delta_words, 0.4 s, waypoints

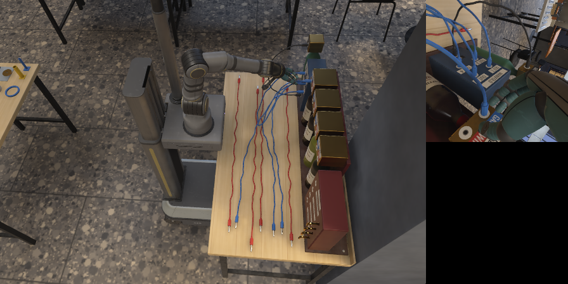R 310 1129 1008, 78 58 -23, 10 25 96, 25, tips 13 21 104, 18 58 105, 3 58 105. Base. Camera 1476, -5 85 52, 100 5 0

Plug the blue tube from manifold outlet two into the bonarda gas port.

R right 22 up 16 near 160 tipaway 12 cw 21 tipleft 1 close 1t500500500i500500500m500500500 B500500500
